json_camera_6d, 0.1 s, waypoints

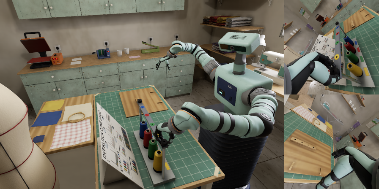R 171 -208 1331, 4 87 49, -97 -8 23, 81, tips 13 -10 103, 18 89 104, 3 90 105. L 90 189 662, 4 87 49, 78 28 -56, 21, tips 13 -22 104, 20 -55 105, 5 -56 105. Base. Camera 1607, -4 -88 -48
{"right": {"position": [0.171, -0.208, 1.331], "rotation": [-0.239, 0.481, -0.843, -0.970, -0.080, 0.230], "gripper": 0.081, "thumb": [0.013, -0.010, 0.103], "index": [0.018, 0.089, 0.104], "middle": [0.003, 0.090, 0.105]}, "left": {"position": [0.090, 0.189, 0.662], "rotation": [0.625, -0.400, 0.671, 0.780, 0.277, -0.561], "gripper": 0.021, "thumb": [0.013, -0.022, 0.104], "index": [0.020, -0.055, 0.105], "middle": [0.005, -0.056, 0.105]}, "base": [0.000, 0.000, 0.000]}

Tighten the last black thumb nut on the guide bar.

{"right": {"position": [0.171, -0.209, 1.332], "rotation": [-0.230, 0.479, -0.847, -0.972, -0.072, 0.224], "gripper": 0.081, "thumb": [0.013, -0.010, 0.103], "index": [0.018, 0.089, 0.104], "middle": [0.003, 0.090, 0.105]}, "left": {"position": [0.091, 0.189, 0.663], "rotation": [0.631, -0.398, 0.665, 0.774, 0.280, -0.567], "gripper": 0.020, "thumb": [0.013, -0.022, 0.103], "index": [0.020, -0.056, 0.105], "middle": [0.005, -0.057, 0.105]}, "base": [0.000, 0.001, 0.000]}
